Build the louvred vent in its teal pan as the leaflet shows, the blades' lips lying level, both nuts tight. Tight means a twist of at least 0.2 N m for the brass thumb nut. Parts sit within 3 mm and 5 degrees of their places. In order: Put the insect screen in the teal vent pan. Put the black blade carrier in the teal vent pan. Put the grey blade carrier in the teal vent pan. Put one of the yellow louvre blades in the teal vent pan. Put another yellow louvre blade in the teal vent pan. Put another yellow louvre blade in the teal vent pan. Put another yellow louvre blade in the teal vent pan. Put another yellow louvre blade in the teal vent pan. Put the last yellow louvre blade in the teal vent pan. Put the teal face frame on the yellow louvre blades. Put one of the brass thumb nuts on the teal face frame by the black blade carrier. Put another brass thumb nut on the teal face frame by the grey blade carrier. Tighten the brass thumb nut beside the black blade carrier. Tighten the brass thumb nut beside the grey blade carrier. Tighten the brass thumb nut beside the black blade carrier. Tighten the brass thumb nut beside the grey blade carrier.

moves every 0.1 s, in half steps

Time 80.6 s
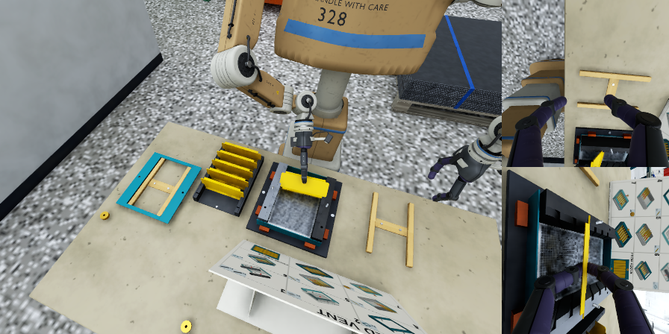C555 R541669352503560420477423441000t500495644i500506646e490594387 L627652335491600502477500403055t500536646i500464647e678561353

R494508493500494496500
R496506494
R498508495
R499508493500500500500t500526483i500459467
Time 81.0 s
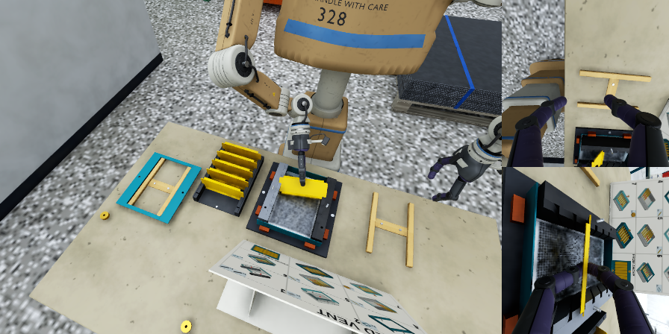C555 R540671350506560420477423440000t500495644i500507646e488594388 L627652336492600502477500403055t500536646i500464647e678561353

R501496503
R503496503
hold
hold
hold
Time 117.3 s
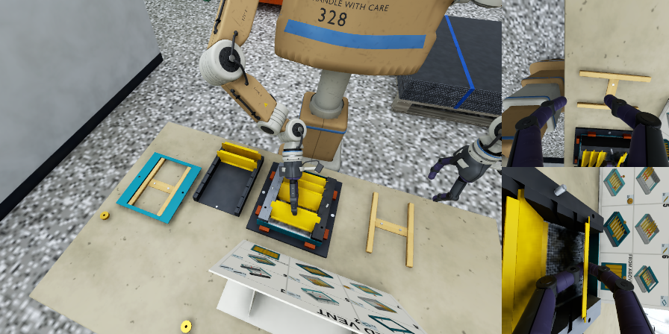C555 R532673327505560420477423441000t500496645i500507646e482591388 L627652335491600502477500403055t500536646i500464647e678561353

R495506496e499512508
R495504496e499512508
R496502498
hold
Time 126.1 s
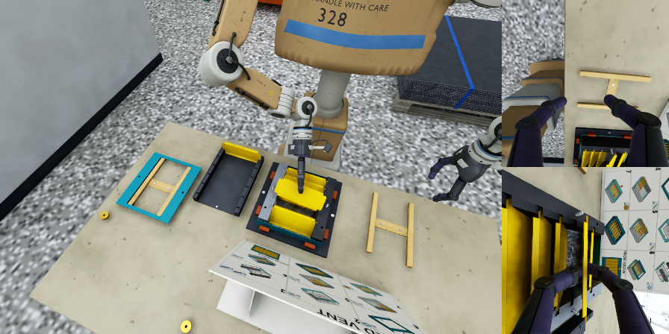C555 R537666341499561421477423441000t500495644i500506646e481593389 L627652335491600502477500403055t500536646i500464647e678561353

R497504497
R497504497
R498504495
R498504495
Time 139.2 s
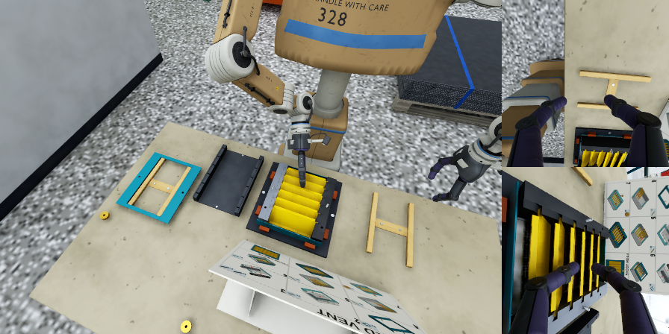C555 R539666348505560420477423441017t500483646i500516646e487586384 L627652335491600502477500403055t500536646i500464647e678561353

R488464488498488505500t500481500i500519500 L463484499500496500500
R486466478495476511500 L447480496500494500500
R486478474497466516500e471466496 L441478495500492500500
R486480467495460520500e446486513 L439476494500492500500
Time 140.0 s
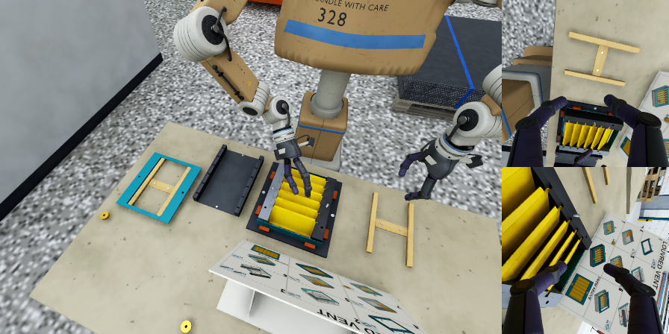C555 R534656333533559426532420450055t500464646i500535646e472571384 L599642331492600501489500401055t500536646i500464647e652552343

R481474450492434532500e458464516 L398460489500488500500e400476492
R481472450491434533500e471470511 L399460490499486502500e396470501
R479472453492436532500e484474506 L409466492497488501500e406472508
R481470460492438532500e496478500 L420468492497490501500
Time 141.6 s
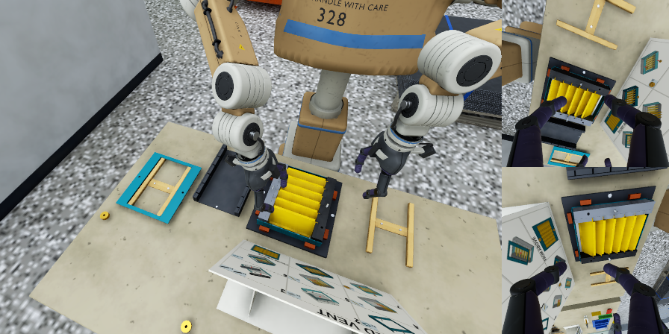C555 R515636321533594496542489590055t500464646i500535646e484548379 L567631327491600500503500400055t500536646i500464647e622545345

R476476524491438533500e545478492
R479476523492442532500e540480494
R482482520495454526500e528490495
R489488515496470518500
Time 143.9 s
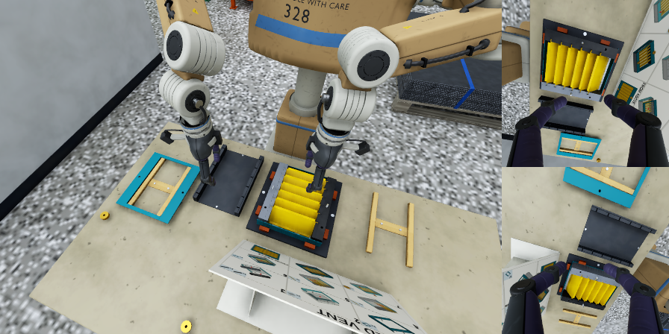C555 R472631338509600499509500600055t500464646i500535646e464542391 L531631332491600501490500400055t500536646i500464647e591545344

B507436450
B507433447
B506435448
B506438451
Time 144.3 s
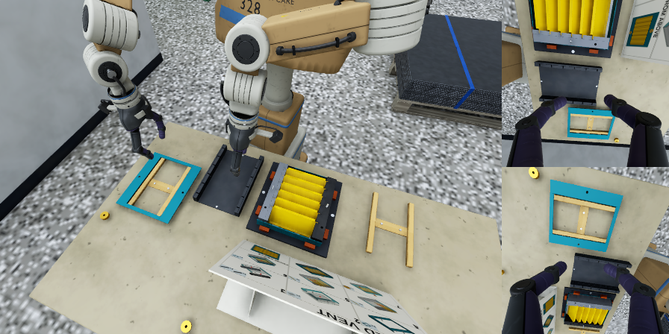C555 R430631359509600498524500597055t500464646i500535646e431542412 L488631345492600502475500403055t500536646i500464647e551544346

B506443456
B505451462
B505460468
B504470477
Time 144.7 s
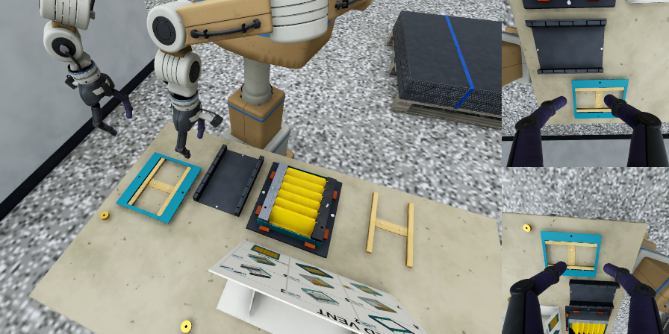C555 R404631378509600497534500594055t500464646i500535646e409541432 L459631357492600503465500406055t500536646i500464647e519544352

B502483487
hold
hold
hold
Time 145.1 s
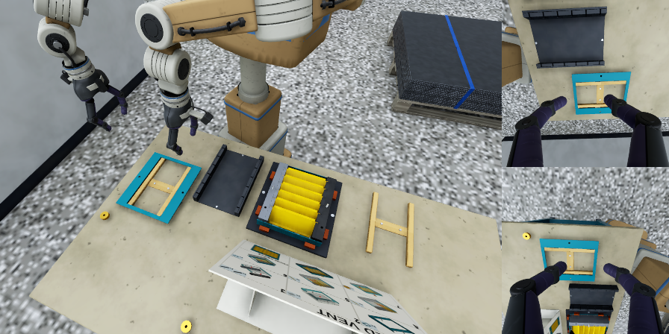C555 R401631380508600497536500593055t500464646i500535646e404542436 L456631359492600503464500407055t500536646i500464647e513544354

hold
hold
R500500504 L501500503
R503508503e507518494 L504508502e498520499
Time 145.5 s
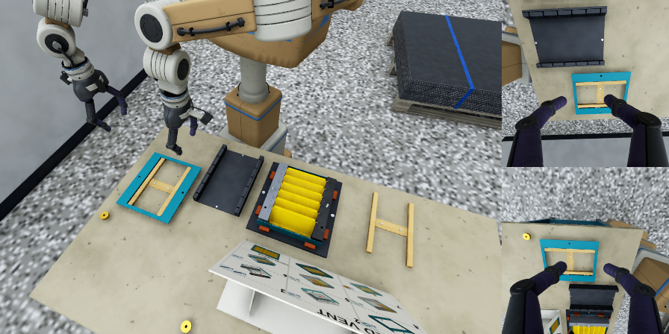C555 R400631381509600497536500593055t500464646i500535646e404542436 L455631359492600503464500407055t500536646i500464647e513545354

R505520502e505534494 L504522502e498540499
R505534504e504546495 L504534502e496554498
R503546503e505554494 L504544502e496560500
R502554505e505560494 L501552503e496564500
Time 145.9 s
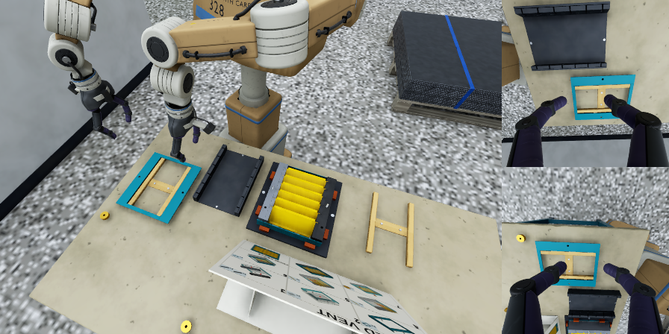C555 R401640380509600497536500593055t500464646i500535646e404550436 L456640359492600504464500407055t500536646i500464647e513555354

R503548503e505558494 L501548503e496560500
R503542503e504552495 L503544503e496554500
R502540505e504550495 L504540502e497552501
R502542505e504552495 L504542502e496554500
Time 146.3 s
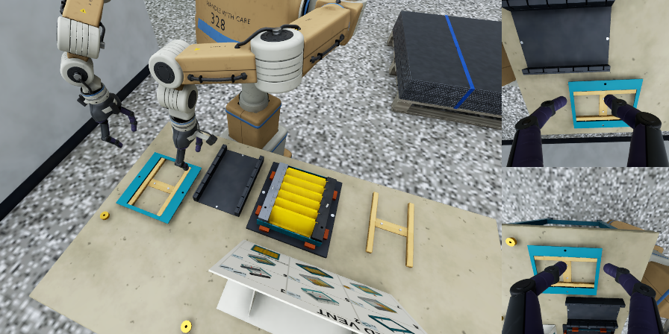C555 R401650381508600497536500593055t500464646i500535646e404561436 L456650359492600503464500407055t500536646i500464647e513567353

R503540503e504550495 L501540503e496550500
R503540503e505552494 L503542503e496552500
R503532503e504544495 L503534503e496544500
R502536505e504546495 L502534501e496546500
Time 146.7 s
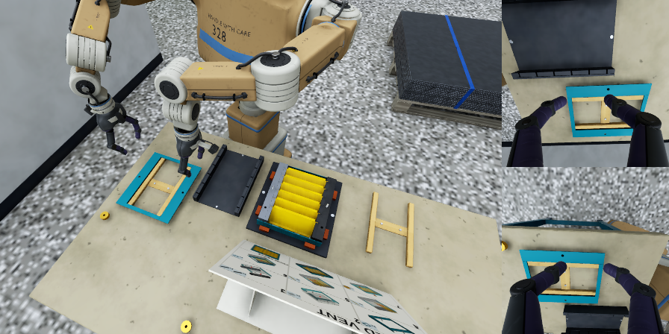C555 R401659380508600497536500593055t500464646i500535646e403570436 L456659359492600503464500407055t500536646i500464647e513577353

R502536505e504546495 L502534501e496548500
R501524503e504538495 L504524502e497542501
R503508503e504524495 L503510503e497526501
hold
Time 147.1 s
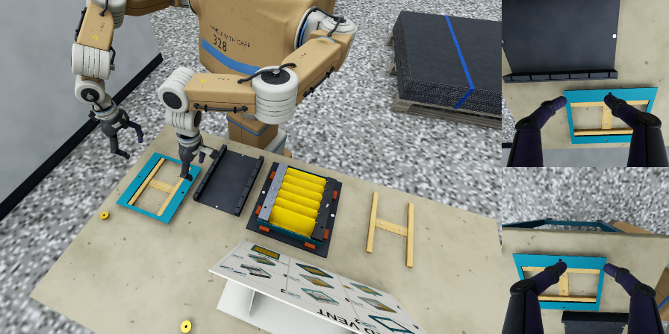C555 R401664380508600497536500593055t500464646i500535646e403577436 L456664359492600503464500407055t500536646i500464647e513586352

hold
hold
hold
R503516503 L501514503
R505534502 L498532504e489510504
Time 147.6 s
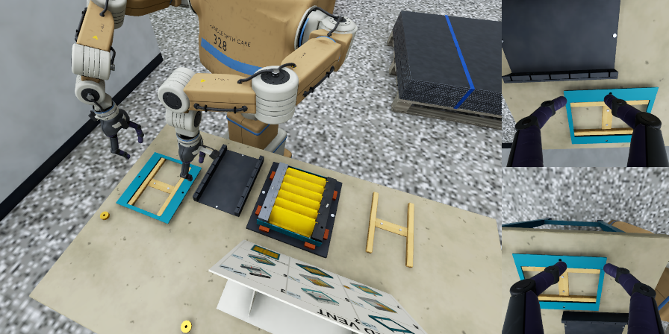C555 R401665380508600497536500593055t500464646i500535646e403578436 L456665359492600503464500407055t500536646i500464647e513586353

R508550501 L498550505e488506508
R508558501 L496558505e484506510
R509556504 L497554507e482514510
R509544504499502502500 L496542505
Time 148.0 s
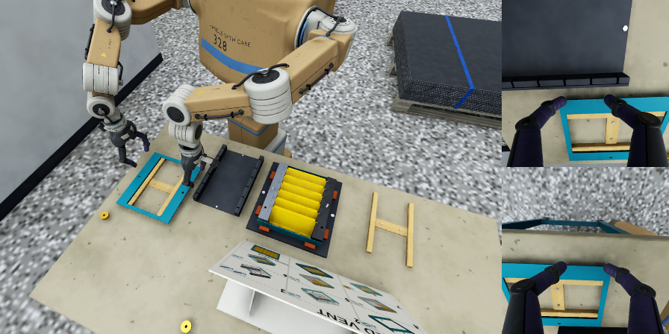C555 R402677380509600497536500593055t500464646i500535646e404586434 L454677360492600503464501407055t500536646i500464647e510588354

R508536501 L496534505
R508528501 L497528503
R506514501 L500516504
hold
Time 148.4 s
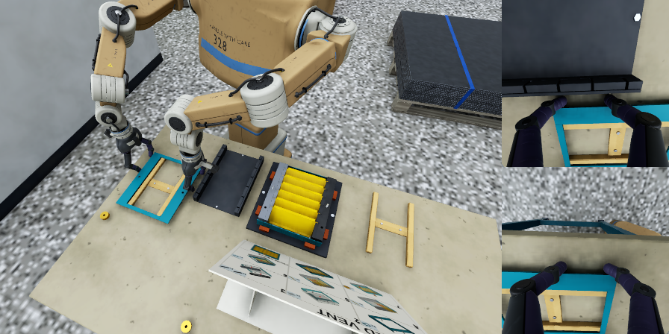C555 R403683380508600497536500593055t500464646i500535646e406590433 L453683360492600503464500407055t500536646i500464647e508592356

R503498503
hold
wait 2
R500496504
R499496506 L499498502
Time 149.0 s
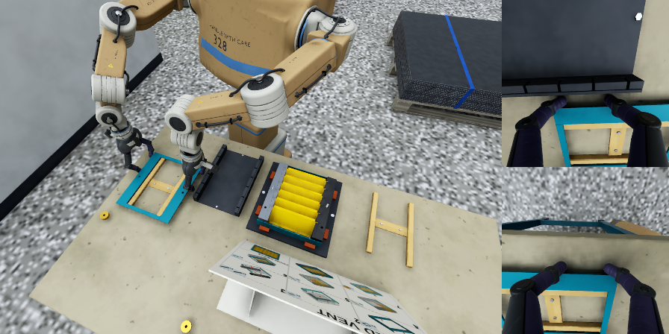C555 R403683380508600497536500593055t500464646i500535646e406590433 L453683360492600503464500407055t500536646i500464647e509592356

hold
hold
hold
hold
R505498502 L501496503
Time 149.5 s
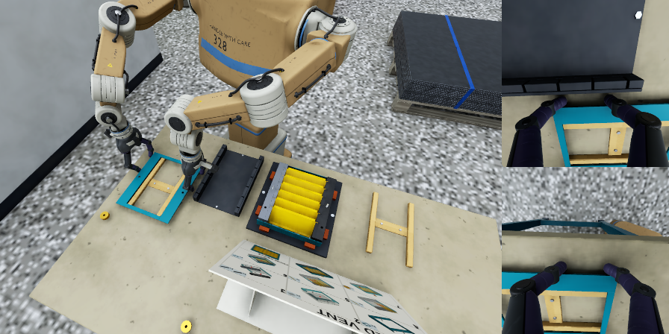C555 R403683380508600497536500593055t500464646i500535646e405590433 L453683360492600503464500407055t500536646i500464647e508592356

R511498500 L496496505
R515496500 L490498507
R516496498 L488498508t500500501
R519496497 L486496511
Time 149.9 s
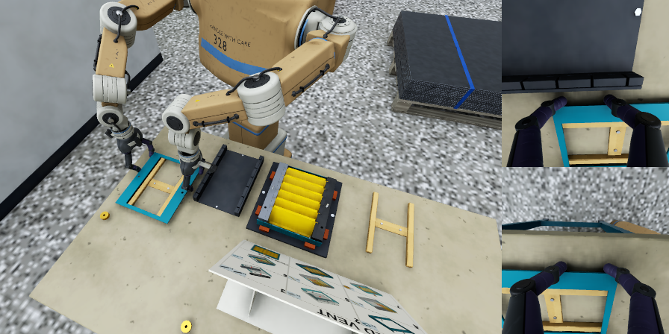C555 R404683380507600497537500593055t500464646i500535646e406590433 L452683360493600503464500407055t500536646i500464647e507592357

R521498496 L484496510
R523498497 L484496510
hold
R524490495i500501501 L485490513
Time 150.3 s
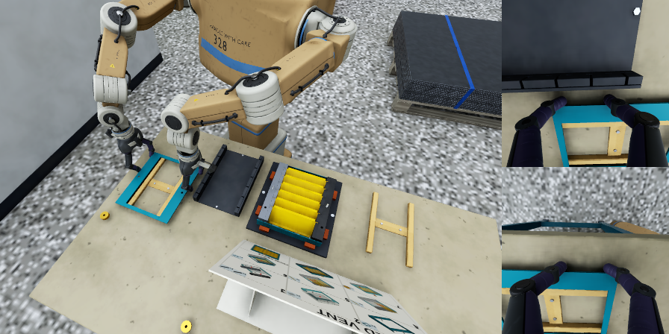C555 R404683380506600497537500593055t500464646i500535646e407590432 L452683360493600503464500407055t500536647i500464647e506592358

R524480495 L485480513t500501500
R524466495 L483466512i500501499
R525456498 L483452512
R526446496i500501500 L485442513t500500499
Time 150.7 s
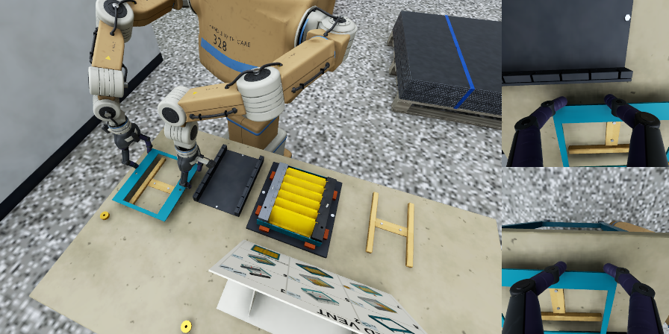C555 R404676380506600497538500593055t500464646i500535647e405586433 L452677360494600502464500407055t500536646i500465646e507589357

R524440495 L485438513
R524442495 L485440513
R523454497 L485450513
R523468497 L486464511
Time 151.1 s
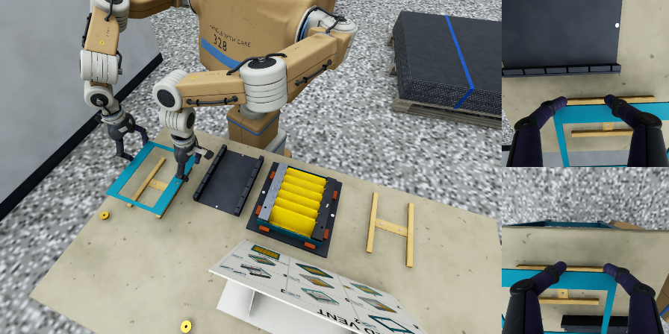C555 R404666380506600497538500593055t500464646i500535647e405579434 L452667360493600502464500407055t500537646i500465646e508582357

R524484495 L486480511i500500501
Lt500499500
hold
R523496497
hold
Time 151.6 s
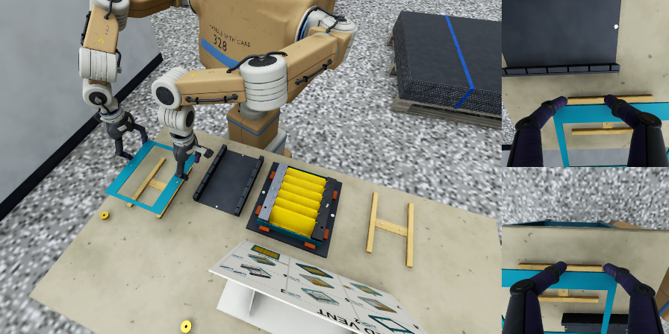C555 R404665380506600497537500593055t500464646i500535647e405578435 L452666360494600503464500407055t500536646i500465647e508581357

Rt500501500
Ri500502500 Lt500499501
B499501499
B497506499
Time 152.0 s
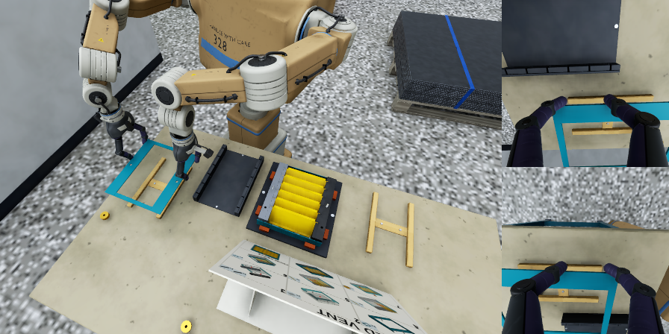C555 R404665380506600497538500593055t500464646i500536647e405578435 L452666361494600503464500407055t500536647i500464647e508581357

R524496495 B493513500
Ri500501500 B489520500
B486526500
Rt500499500 B483532500
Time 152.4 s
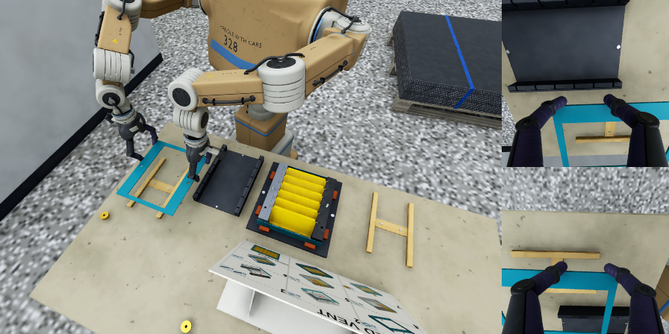C555 R415665378506600497538500593055t500465646i500536646e414578433 L463666359494600503464500407055t500536647i500464647e517581355

B479538500
B476544500
Lt500500499 B474549500
Ri500501500 B473552500
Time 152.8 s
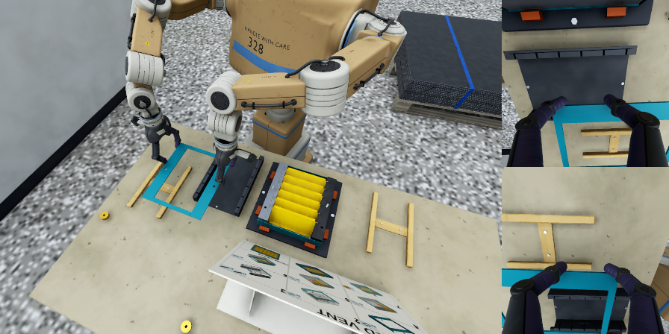C555 R436665375506600497538500593055t500464646i500536646e434578430 L484666356494600503464500407055t500536646i500464647e537581352

Ri500501500 B471555500
Ri500501500 B469557500
Ri500501500 B468559500
Ri500500501 B468559500
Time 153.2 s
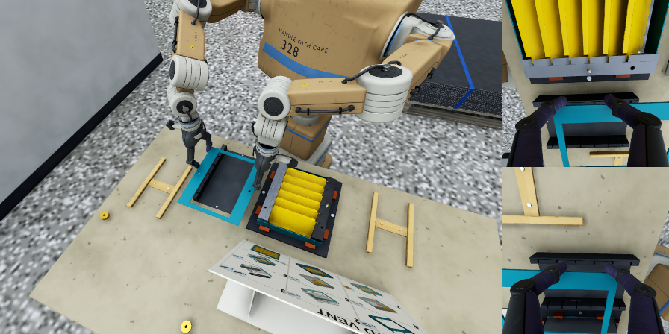C555 R463665371506600497538500593055t500464646i500536646e461578426 L512666351494600503464500407055t500536646i500465647e564581348

Li500500499 B469558500
B469558500
B471555500
B472551500
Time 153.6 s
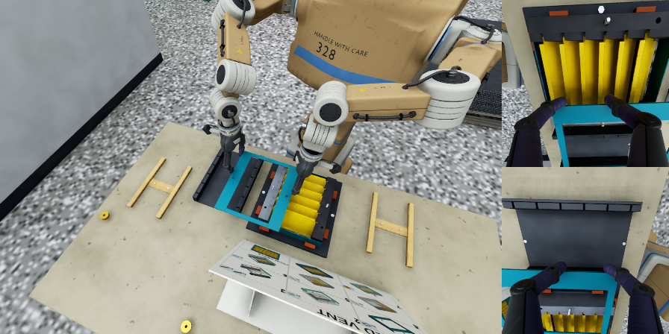C555 R490665366506600497538500593055t500464646i500535647e489578422 L539666347493600503464500407055t500536646i500465646e591581344

Ri500501500 B474548500
Ri500501499 B476544500
L483494512i500500501 B479539500
B483533500
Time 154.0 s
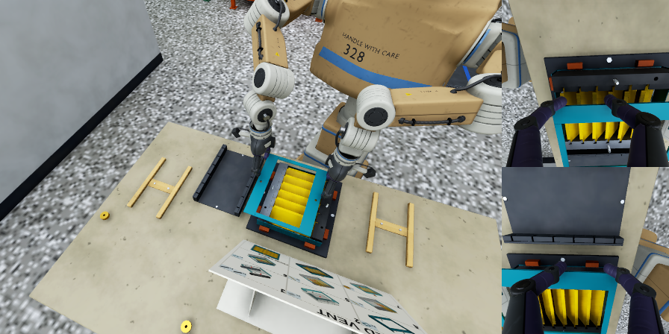C555 R511665363506600497538500593055t500464646i500535646e510578419 L559666344493600503464500407055t500536646i500464646e612581341

B486527500
Lt500499501 B490519500
B494512500
Ri500501501
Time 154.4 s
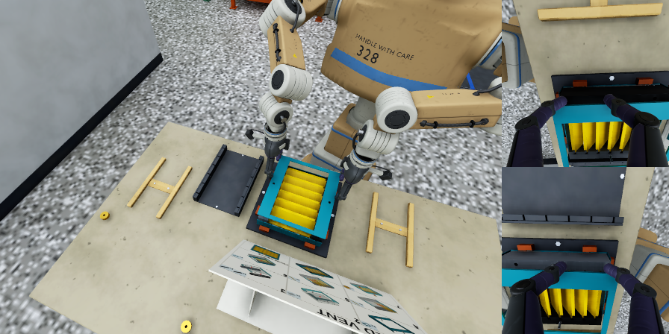C555 R519665362506600497538500593055t500464646i500535646e520578417 L567666343494600503464500407055t500536647i500464647e622581340

Rt500499499
hold
Lt500500499
hold
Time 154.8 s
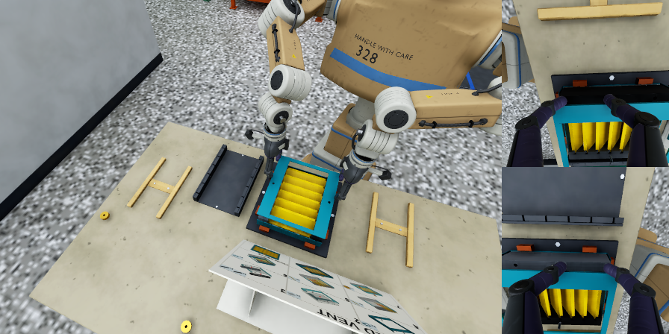C555 R518665362506600498538500593055t500464645i500535647e520578417 L566666343494600503464500407055t500536646i500464647e622581339

hold
Rt500500501
hold
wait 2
R523502497 L486498511
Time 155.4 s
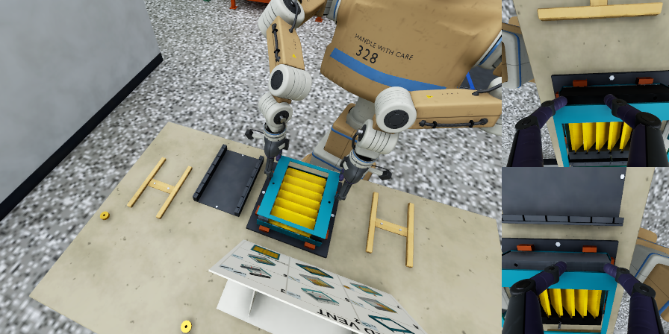C555 R518665362506600497538500593055t500464646i500535647e520578417 L566666343494600503464500407055t500536646i500464647e622581339

R523514497496496494500 L485506513498500504500
R523518497 L485510513
L485504513
hold
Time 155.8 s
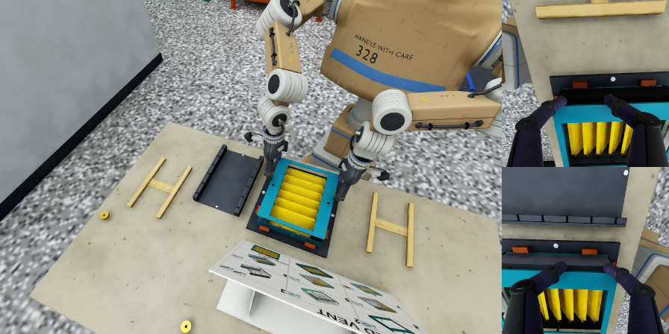C555 R518668362507600497537500593055t500464646i500535647e519580417 L566668343494600502464499407055t500536646i500464647e622583340

hold
Ri500502500
R524502495 L486500511t500499501
R526504496498498499500 L486504511
R526508496 L486508511
